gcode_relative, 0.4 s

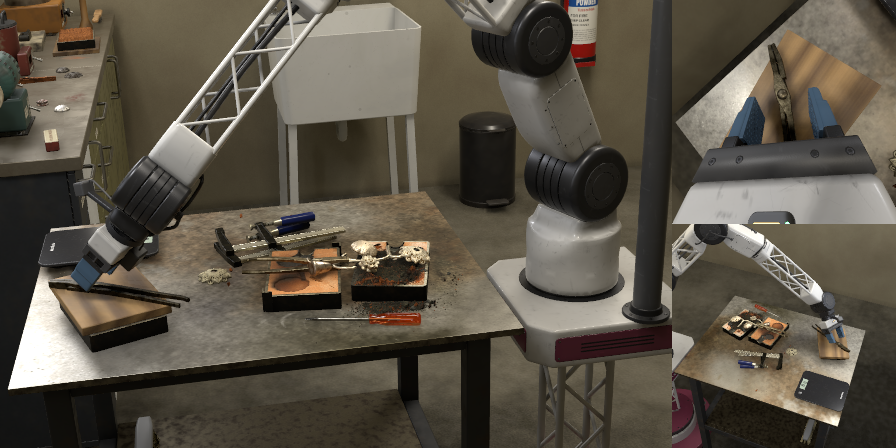R 946 265 83, 57 -33 -75, -50 -87 0, 55. Camera 768 1829 752, -13 -92 -37, -99 16 -5

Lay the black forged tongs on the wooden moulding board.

G91 G1 X-20.9 Y12.5 Z65.3 A0.0 B0.0 C0.0 S77.9
